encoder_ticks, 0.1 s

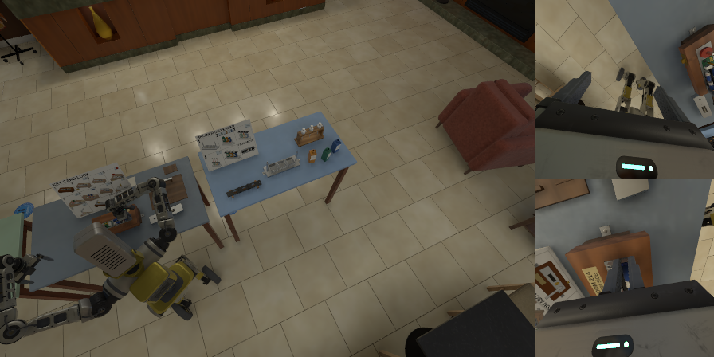R joints 112 35 -112 103 -75 77 1, 435 -137 109, 0 0 -100, -88 48 0, 13. L joints 150 50 -124 91 125 -105 46, 400 300 335, 0 0 -100, 20 -98 0, 110. Torso joints 395. Base. Camera -641 -262 1642, 30 -38 -87, -79 -61 -1
3320,2448,770,3223,1197,2927,2063,13,3749,2620,639,3083,3468,853,2569,110,395,0,0,2048

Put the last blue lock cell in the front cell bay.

3318,2446,770,3216,1202,2932,2058,28,3748,2619,639,3081,3468,853,2568,110,395,0,0,2048
